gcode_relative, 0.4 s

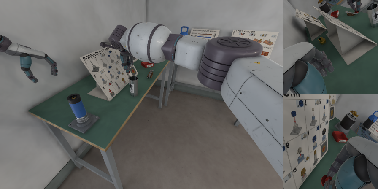R 975 149 156, 4 -1 -100, 98 -18 4, 0, tips 22 44 153, 24 72 154, 9 55 80. L 758 542 209, -1 0 -100, -91 42 1, 70, tips 21 -13 153, 33 -103 155, 9 -103 155. Base. Camera 252 6 494, 80 6 -60, 7 -100 0

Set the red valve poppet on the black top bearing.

T1 G91 G1 X-76.8 Y43.5 Z34.2 A0.3 B0.2 C15.0 S0.0
T1 M100 (middle) 0.1 1.1 -1.3
T2 G91 G1 X0.0 Y0.0 Z0.0 A0.0 B0.0 C0.0 S69.3
